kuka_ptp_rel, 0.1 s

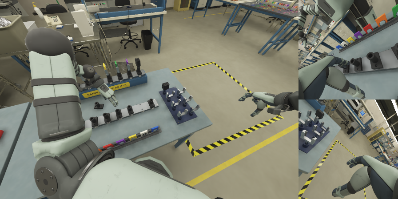R joints 157 48 14 104 28 -19 -59, 523 -330 192, -1 0 -100, 93 36 -1, 73, tips 12 -3 104, 20 82 105, 5 82 105, -9 34 56. L joints 133 23 -43 95 -67 -53 -102, 373 372 94, -1 0 -100, 20 98 0, 77, tips 12 6 105, 20 -84 106, 6 -84 105, -8 -34 55. Torso joints 713. Base. Head 20 54. Camera 123 25 597, 56 20 -81, 34 -94 0

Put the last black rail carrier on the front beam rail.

R: GRIP(73.0)
L: PTP_REL {A1 0.84, A2 2.63, A3 -0.91, A4 -1.15, A5 0.52, A6 0.41, A7 1.81}
L: GRIP(76.9)
